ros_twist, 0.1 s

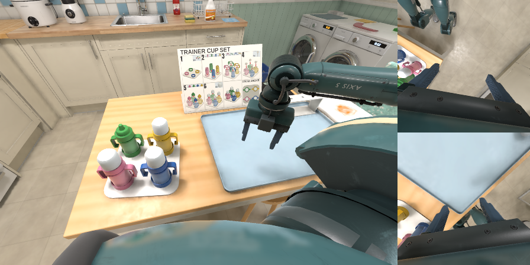R 282 -368 159, -1 1 -100, -82 -57 0, 72. L 262 361 372, 0 0 -100, 0 100 0, 110. Base. Head -32 45. Camera 98 -43 520, 60 -37 -71, -53 -85 0

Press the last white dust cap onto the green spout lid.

right_twist: {linear: {x: -0.108, y: -0.253, z: -0.043}, angular: {x: -0.03, y: 0.02, z: -1.04}}
right_gripper: {position: 0.072}
left_twist: {linear: {x: 0.000, y: 0.000, z: 0.000}, angular: {x: 0.00, y: 0.00, z: 0.00}}
left_gripper: {position: 0.110}
cmd_vel: {linear: {x: 0.000, y: 0.000}, angular: {z: 0.00}}
head: {pan: 0.00, tilt: 0.00}
